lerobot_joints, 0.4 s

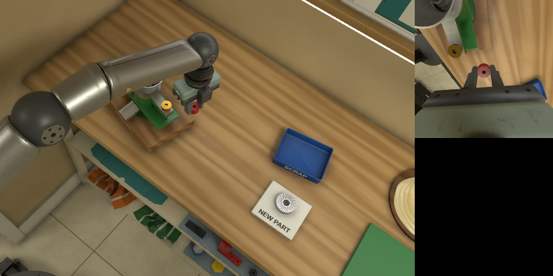R joints 8 61 -12 42 11 78 -89, 734 -151 155, 0 0 -100, 95 -30 0, 28. Torso joints 578. Base. Camera 228 -472 1052, 44 23 -87, 60 -79 10
{"j1.pos": 8.2, "j2.pos": 61.4, "j3.pos": -11.9, "j4.pos": 41.6, "j5.pos": 10.9, "j6.pos": 77.9, "j7.pos": -88.7, "grip.pos": 26, "t1.pos": 578.4, "forward.pos": 0.0, "left.pos": 0.0, "turn_left.pos": 0.0}

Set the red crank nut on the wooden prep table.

{"j1.pos": 9.1, "j2.pos": 69.4, "j3.pos": -15.0, "j4.pos": 41.1, "j5.pos": 14.7, "j6.pos": 70.7, "j7.pos": -79.1, "grip.pos": 0, "t1.pos": 579.7, "forward.pos": 0.0, "left.pos": 0.1, "turn_left.pos": 0.0}
